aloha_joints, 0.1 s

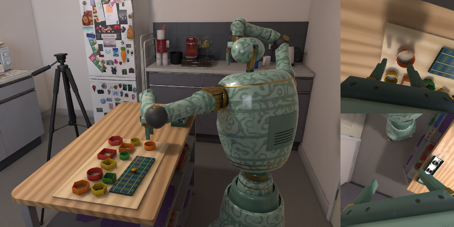R joints 150 34 -91 101 -96 135 -157, 387 -140 394, -1 0 -100, 0 100 0, 110. L joints 107 106 -97 128 121 -106 106, 324 469 75, 1 0 -100, -77 64 -1, 55. Torso joints 224. Base. Camera -877 953 695, 83 -42 -36, -46 -89 -2
[1.876, 1.855, -1.694, 2.233, 2.110, -1.854, 1.844, 0.50, 2.625, 0.600, -1.585, 1.764, -1.668, 2.353, -2.742, 1.00, 0.224, 0.000, 0.000, 0.000]

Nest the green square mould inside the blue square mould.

[1.866, 1.994, -1.682, 2.179, 2.110, -1.857, 1.663, 0.50, 2.625, 0.599, -1.586, 1.763, -1.669, 2.353, -2.742, 1.00, 0.224, 0.000, 0.000, 0.000]
